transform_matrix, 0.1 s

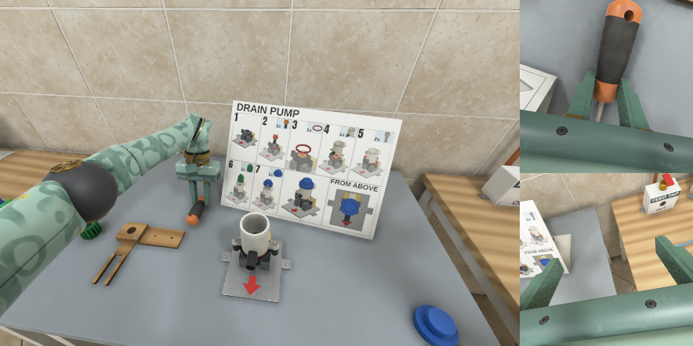R 433 -422 390, 77 -7 -64, -8 -100 3, 110. L 623 243 19, -25 0 -97, 0 100 0, 27. Base. Head 8 39. Camera 193 11 488, 77 10 -63, 13 -99 0
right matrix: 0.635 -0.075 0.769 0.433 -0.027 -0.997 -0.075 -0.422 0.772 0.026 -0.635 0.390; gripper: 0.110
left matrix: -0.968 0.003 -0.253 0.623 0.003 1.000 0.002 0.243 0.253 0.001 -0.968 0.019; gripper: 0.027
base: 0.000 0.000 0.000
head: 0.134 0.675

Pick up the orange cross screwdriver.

right matrix: 0.635 -0.075 0.769 0.433 -0.027 -0.997 -0.075 -0.422 0.772 0.027 -0.635 0.389
left matrix: -0.968 0.004 -0.251 0.623 0.003 1.000 0.002 0.243 0.251 0.001 -0.968 0.019; gripper: 0.000
